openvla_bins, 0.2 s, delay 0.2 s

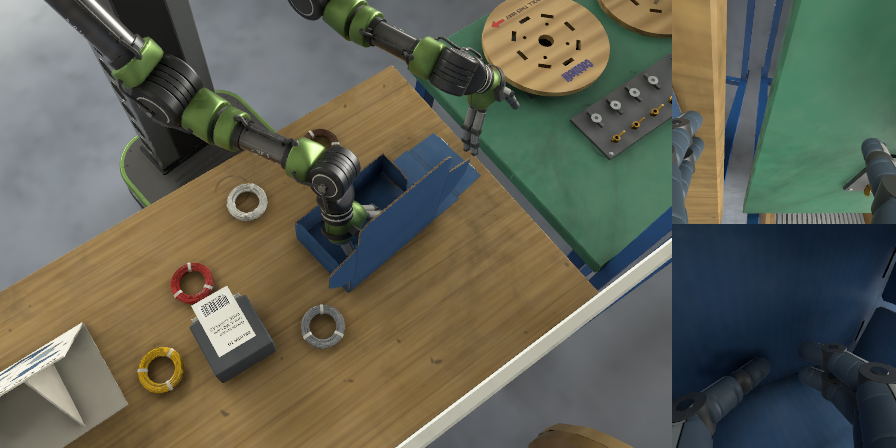R 78 25 1292, 54 25 81, 55 -83 -11, 23, tips 0 -21 145, 12 20 146, -12 19 147. L 346 -217 1387, 32 54 78, 70 -68 19, 126, tips 0 75 146, 12 -74 146, -12 -74 146. Base. Camera 1217, 0 -41 -91

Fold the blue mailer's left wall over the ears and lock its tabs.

128 128 128 128 128 128 102 128 128 128 128 128 128 128 128 128 128 129 128 128 128 128 255 128 128 128 128 128 128 128 128 128 128 128 128
